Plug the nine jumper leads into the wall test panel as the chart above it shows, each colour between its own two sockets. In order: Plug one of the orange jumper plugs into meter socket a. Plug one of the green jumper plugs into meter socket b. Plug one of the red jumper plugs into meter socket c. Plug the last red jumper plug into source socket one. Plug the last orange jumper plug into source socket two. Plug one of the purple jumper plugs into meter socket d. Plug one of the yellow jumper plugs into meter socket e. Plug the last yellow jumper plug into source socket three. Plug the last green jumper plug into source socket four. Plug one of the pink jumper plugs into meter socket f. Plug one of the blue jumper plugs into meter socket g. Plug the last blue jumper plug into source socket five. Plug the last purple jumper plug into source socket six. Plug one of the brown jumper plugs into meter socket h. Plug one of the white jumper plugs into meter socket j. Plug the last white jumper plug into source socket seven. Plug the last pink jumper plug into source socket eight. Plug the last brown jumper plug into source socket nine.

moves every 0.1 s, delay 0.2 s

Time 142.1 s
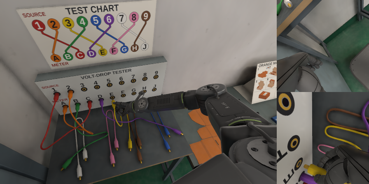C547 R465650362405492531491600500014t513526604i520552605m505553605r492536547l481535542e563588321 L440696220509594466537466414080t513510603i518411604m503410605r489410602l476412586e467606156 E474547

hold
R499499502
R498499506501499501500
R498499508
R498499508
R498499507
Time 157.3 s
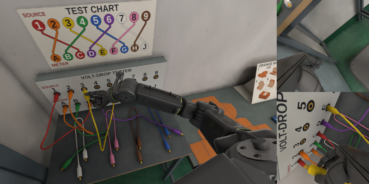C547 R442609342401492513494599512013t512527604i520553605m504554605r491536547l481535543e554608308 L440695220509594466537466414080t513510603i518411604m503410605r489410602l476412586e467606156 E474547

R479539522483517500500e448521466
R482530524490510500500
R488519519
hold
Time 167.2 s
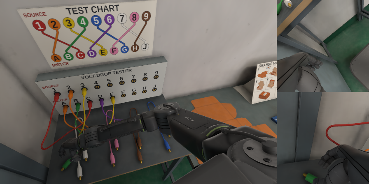C547 R419659297468587463411486544029t512519605i520560605m505560605r492534555l482532550e525601312 L441696220509594467537466414080t513510603i518411604m503410605r489410602l476412586e468606157 E474547

hold
hold
hold
hold
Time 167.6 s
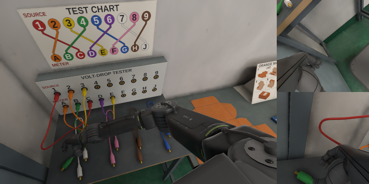C547 R419660301468587464412486545029t512519605i520560605m505560605r492534555l482532550e524600312 L441696220509594467537466414080t513510603i518411604m503410605r489410602l476412586e468606157 E474547

hold
hold
R501499500
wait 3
R498507496501502500500
R495516492502504499500
R492525488502506499500
R490529486502506499500
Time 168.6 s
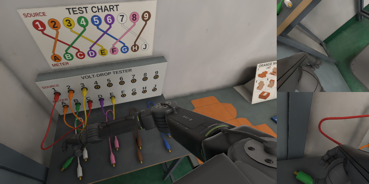C547 R418662300468588465412486546029t512519605i520560605m505560605r492534555l482532550e524602310 L441696220509594466537466414080t513510603i518411604m503410605r489410602l476412586e468606156 E474547

R490529486502505499500
R491527488
R493521491
R495516493
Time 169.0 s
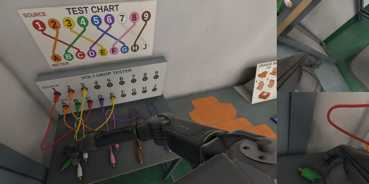C547 R415671296467589468415486550029t512519605i520560605m505560605r492534555l482532550e520609302 L441696220509594467537466414080t513510603i518411604m503410605r489410602l476412586e468606157 E474547

R497509496
hold
hold
R501501499
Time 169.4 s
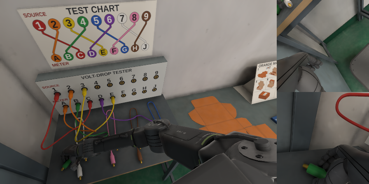C547 R414675295467589469415486551029t512519605i520560605m505560605r492534555l482532550e517610299 L441696220509594467537466414080t513510603i518411604m503410605r489410602l476412586e468606157 E474547

Rt500499500
hold
Rt500503500i500497500m500498500
R500500499t500506500i500491500m500492500
R500499499t500506500i500493500m500494500
Rt500506498i500498499m500498499l500500499
Rt501510497i499497498m500498498r500500498l500500498
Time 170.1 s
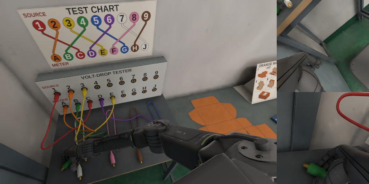C547 R414675295467589469415486551020t513523605i520555606m505556605r492534555l482532550e517611299 L441696220509594467537466414080t513510603i518411604m503410605r489410602l476412586e468606157 E474547

Rt501510497l501500498
R501499500i499495499m500497499r500500498l501500498
R501498500r500500498l501500498
R501496500i500494499m500497499r500500498
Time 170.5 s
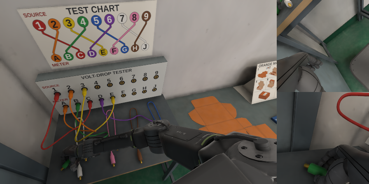C547 R414675295467589469415486551016t513526604i519555605m505554604r492534553l483533549e517611298 L441696220509594467537466414080t513510603i518411604m503410605r489410602l476412586e468606157 E474547

R501491500m500496499r500500498l500500498
R501485500t500509498r500500498l500500498e504495509
R501479500i499494498r500500498
R501475500t501511497m500496499r500500498l500500498
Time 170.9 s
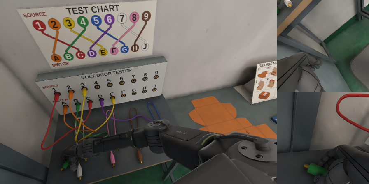C547 R414674295467589469415486551016t513526604i520554605m505554604r492534551l483533546e518610299 L441696220509594467537466414080t513510603i518411604m503410605r489410602l476412586e468606157 E474547

R501480500t501512496i499493498m499495498r500500498l500501498
R501487499t502514496m499494498r500501498
hold
Rl500501499
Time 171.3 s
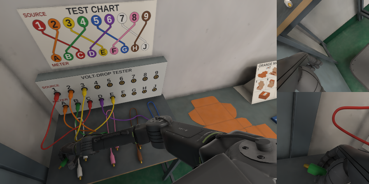C547 R413667295467589469415486551015t513526604i520554605m505554604r492534549l482533544e519609302 L441696220509594467537466414080t513510603i518411604m503410605r489410602l476412586e468606156 E474547

Rt501513496r500501499
hold
R502499498t501516494i499491497m500493497l500501500
R505498491501505502500t502523491i498487496m500490496
R510496483502512504500t502524490r499501500
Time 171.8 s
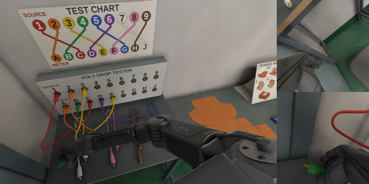C547 R414666295467589469415486551015t513526604i520554605m505553604r492535547l482534543e520608302 L441696220509594467537466414080t513510603i518411604m503410605r489410602l476412586e468606157 E474547

R516489474504520508500m500489495
R521480470505527512500t503524490i498487495e538548433
R523465473506532517500e538544423
R523451479505534521500e534536421
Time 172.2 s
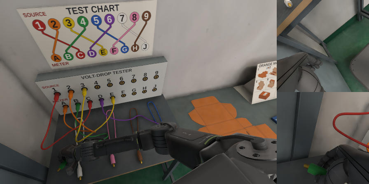C547 R416665289460588475422482560014t512527604i519553605m506553604r491536547l482535543e528619291 L441696220509594466537466414080t513510603i518411604m503410605r489410602l476412586e468606156 E474547

R521435489503533524500e526525428
R518424499501531526500e518516439
R515417510499527527500e510509455
R514416520497523528500e503505469
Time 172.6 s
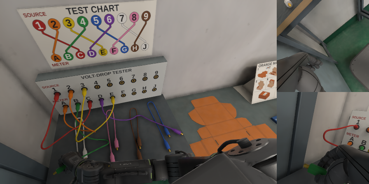C547 R422650284437578496452466580014t512527604i519553605m506553604r491536547l482535543e536628270 L440696220509594467537466414080t513510603i518411604m503410605r489410602l476412586e468606157 E474547

R515420533494519528500e502502484
R517427546491516529500e502501495
R521438559488513529500e504499508
R524450570486511528500e507498517
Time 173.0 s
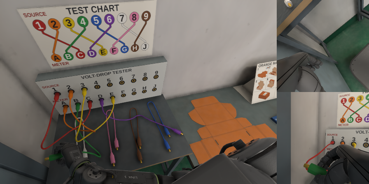C547 R425624291419557510483460590014t512527604i519553605m506553604r491536547l482535543e538629263 L441696220509594467537466414080t513510603i518411604m503410605r489410602l476412586e468606157 E474547

R527462578484508526500e510497526
R529473583482506524500e513495532
R530483585480505523500e515492537
R530489586478504522500
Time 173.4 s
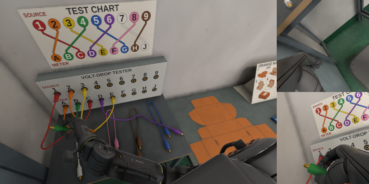C547 R432609312407534513503473596014t512526604i519553605m506553604r491536547l482535543e541629270 L441696220509594467537466414080t513510603i518411604m503410605r489410602l476412586e468606157 E474547

R531494585475503521500
R531498581471503521500
R529502570468502521500
R526505557465503521500e513487528
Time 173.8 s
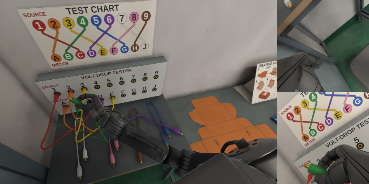C547 R440605338402515510510498600014t512526604i519553605m506553604r491536547l482535543e546625282 L440696220509594467537466414080t513510603i518411604m503410605r489410602l476412586e468606157 E474547

R522509540464502519500i499488496m499489495
R518511525463503517500
R515514510462503515500
R511515498461503514500
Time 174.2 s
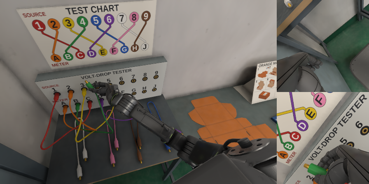C547 R448606355401496510508536593014t512526604i519553605m506553604r491536547l482535543e549621290 L440696220509594467537466414080t513510603i518411604m503410605r489410602l476412586e467606156 E474547

R508517489460503513500
R505517483460503512500e498507487
R504518482460503511500
R502517484460504509500
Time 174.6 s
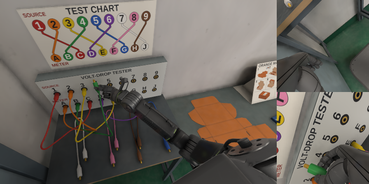C547 R451611355402487517502572570014t512526604i520553605m506553604r491536547l482535543e549623287 L440696220509594467537466414080t513510603i518411604m503410605r489410602l476412586e467606156 E474547

R501516487460504508500
R500514491460505507500
R498513495462505506500
R497512500466505504500
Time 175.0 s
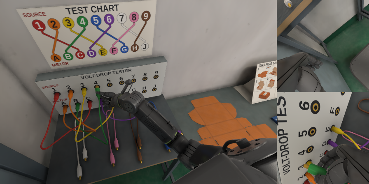C547 R452616351405486527496594533014t512527604i520553605m506553604r491536547l482535543e546624284 L440695220509594467537466414080t513510603i518411604m503410605r489410602l476412586e467606156 E474547

R494514510476504502500
R491516517486502501500e486494514
R492513517
hold
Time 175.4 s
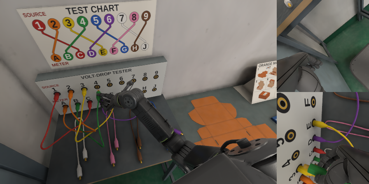C547 R451621352407492536492600500014t512527604i520553605m506553604r491536547l482535543e541624285 L440696220509594467537466414080t513510603i518411604m503410605r489410602l476412586e468606157 E474547

Rt504525489
hold
R501499499
hold
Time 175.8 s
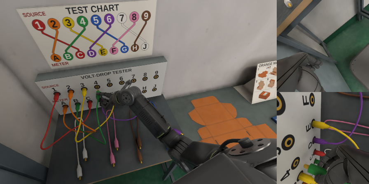C547 R449623356407493536492600497014t512527604i520553605m506553604r491536547l482535543e540623287 L441695220509594466537466414080t513510603i518411604m503410605r489410602l476412586e468606156 E474547

hold
R500499502500498500500
R500499505500496500500
R500499507500494500500
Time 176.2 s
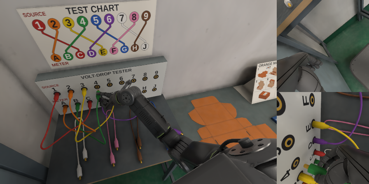C547 R449623356407493536492600497014t513527604i520553605m506553604r491536547l482535543e540623287 L440695220509594467537466414080t513510603i518411604m503410605r489410602l476412586e468606156 E474547

R500499507500494500500
hold
hold
hold
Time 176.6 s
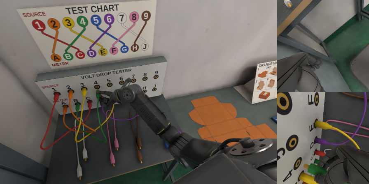C547 R449623358405493530492600497014t513527604i520553605m506553604r491536547l482535543e540621291 L440695220509594467537466414080t513510603i518411604m503410605r489410602l476412586e468606156 E474547

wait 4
R500500499
hold
hold
R499499502501499500500
R498499506501498500500
R497499508
